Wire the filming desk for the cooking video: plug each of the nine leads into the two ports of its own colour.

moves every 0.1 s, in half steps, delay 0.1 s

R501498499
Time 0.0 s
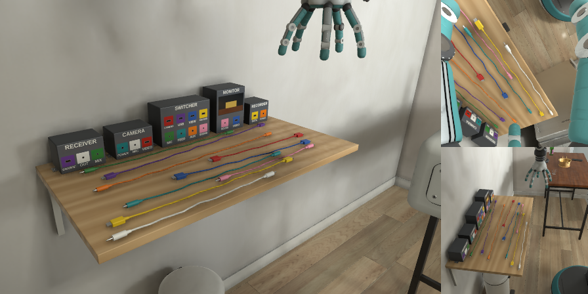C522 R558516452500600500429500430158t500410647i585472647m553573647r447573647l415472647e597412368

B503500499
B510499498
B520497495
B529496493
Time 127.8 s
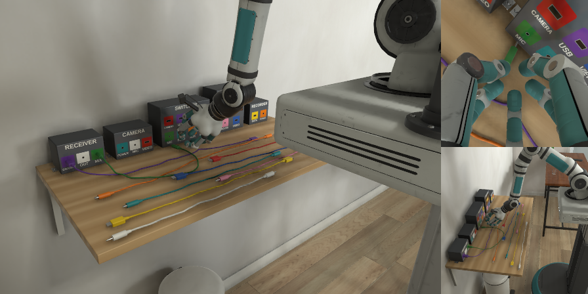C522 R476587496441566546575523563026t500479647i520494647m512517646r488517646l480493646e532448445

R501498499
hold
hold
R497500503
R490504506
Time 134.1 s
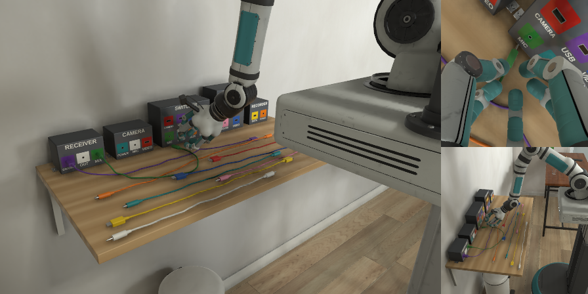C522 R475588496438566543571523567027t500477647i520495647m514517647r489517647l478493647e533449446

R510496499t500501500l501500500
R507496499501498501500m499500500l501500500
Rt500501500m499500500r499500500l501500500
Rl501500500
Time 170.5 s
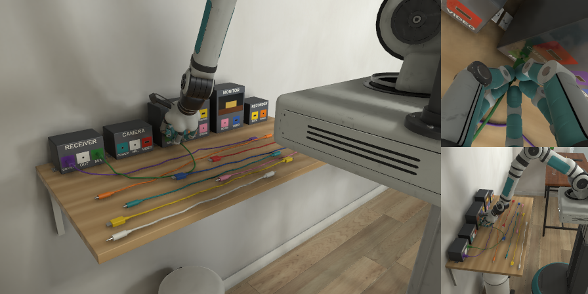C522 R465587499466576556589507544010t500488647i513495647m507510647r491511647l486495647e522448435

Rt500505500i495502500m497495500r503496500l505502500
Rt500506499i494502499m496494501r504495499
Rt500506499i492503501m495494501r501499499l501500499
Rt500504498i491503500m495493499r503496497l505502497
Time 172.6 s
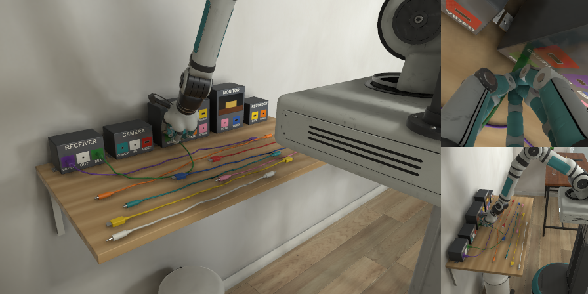C522 R464587500467577555590507544000t500496644i509499646m502505646r495509647l491496647e522449435

hold
hold
R497496508
R501498501t500532469i455513445m474462443r528460444l545516444
R501498499t500523480i464510463m479469462r523467462l537514462
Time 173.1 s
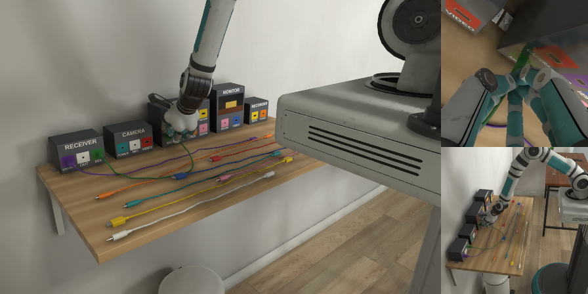C522 R464587500467577555589507544000t500497644i509499646m503505646r495509647l491496647e522449435

R501498501t500501495i488503488m495491488r507488487l513506487
R501498501t500484502i509496499m508510499r494506499l491499499
Rt500483503i511495501m510512501r492509500l489498500
Rt500485504r493509501
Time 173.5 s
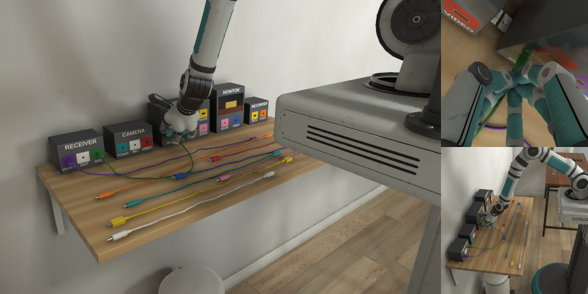C522 R464587500467576556589507544006t500490643i513496645m506508644r492511645l487495645e522449435

Rr496506501
Rr499502501
hold
R506496498i501500500
R506494495
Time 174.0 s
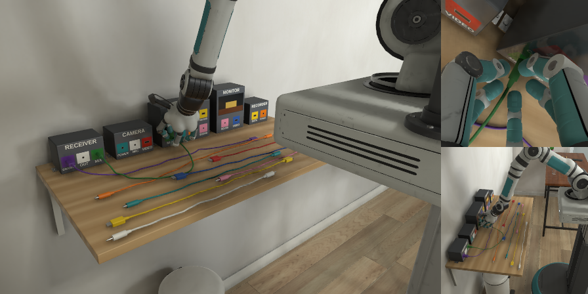C522 R464587500466576556589507544028t500478646i520493647m513517647r487518647l479493647e522449435

R508490491
R509486489t500501500i499500500m499500500r501499500l501500500
R514478485t500503499i494502498m496496498r503495498l505502498
R517472483499498499500t500501500i499500500m499500500r500499500l501500500
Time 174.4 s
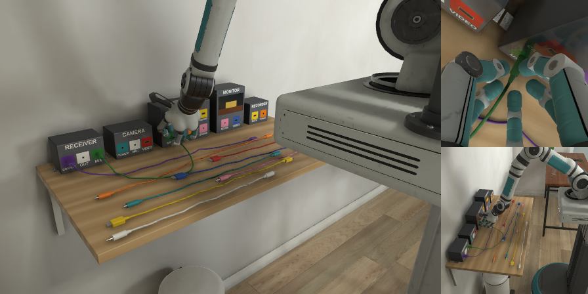C522 R465586498466576556589507544028t500478646i521493647m513517647r487518647l479493647e522447434

R522468480498494494500
R528468480495488488500l498499501
R532474485491478484500
R537484491488472481500i501500500m501500500
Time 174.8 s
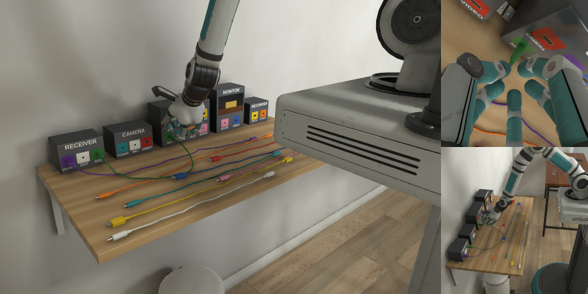C522 R469580494467578553587504548025t500479646i519493646m512517646r488516647l481494646e527440431

R539492495487468482500
R534496496485468484500
R528498499488474487500
R518498500493482493500
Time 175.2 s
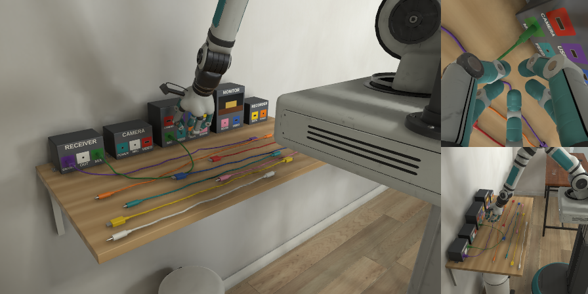C522 R477578492468587538574498567026t500479646i520493646m512517646r487517647l480493647e534435432

R513500499497492497500
hold
hold
hold
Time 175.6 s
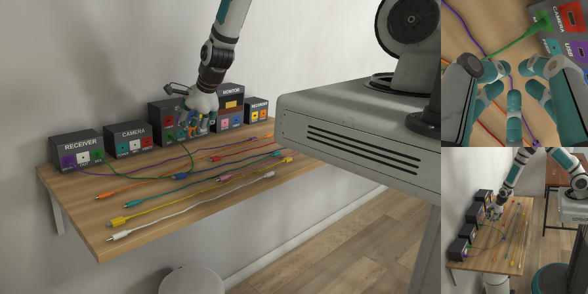C522 R479578492469589533569497573026t500479646i520493646m513517646r487517647l480493647e535435433

R506498500503500500500
R507500499504496499500
R513500499498490494500
R518500500491484490500
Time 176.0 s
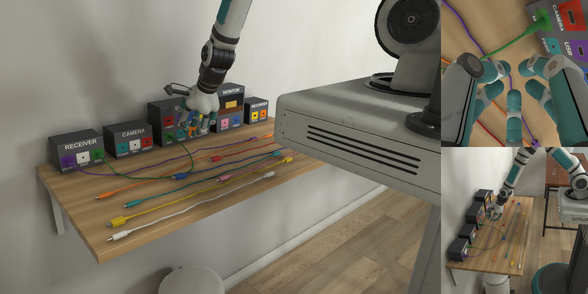C522 R479578492469589534568495573026t500479646i520493646m513517646r487517647l480493647e535435433

R525500502488474487500
R533502501487466485500
R533502501485464486500
R533504501484466491500
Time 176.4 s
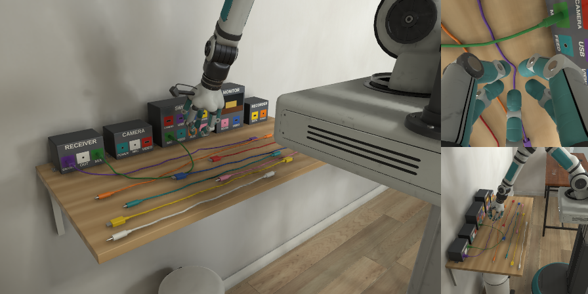C522 R484579492473594522553496585026t500479646i520493646m513517646r487517647l480493647e538435436

R531504502485466495500
R533504501484466500500
R533506501483464505500
R534508499483462507500
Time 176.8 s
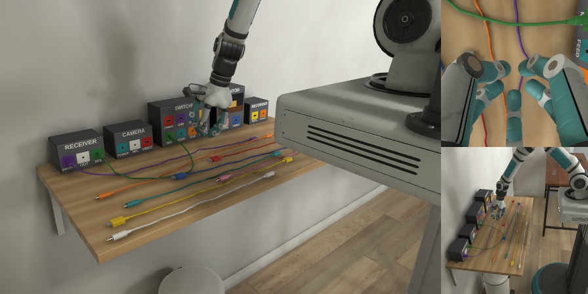C522 R491580492474596504529504596026t500479646i520493646m513517646r487517647l480493647e542437441

R534508499484464512500
R533508501483468517500
R531508499486470520500
R528508499489470523500
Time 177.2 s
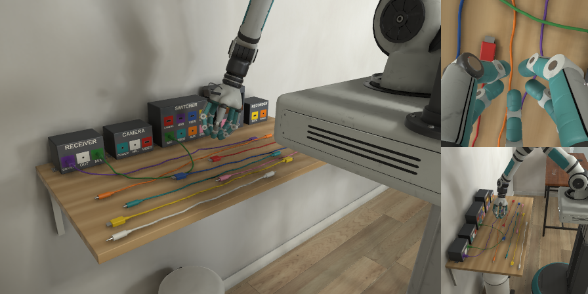C522 R497582491467593484502518598026t500479646i520493646m513517646r487517647l480493647e547441448

R527510497489472526500
R528512499490476528500
R527512497491478529500
R523512496494480529500
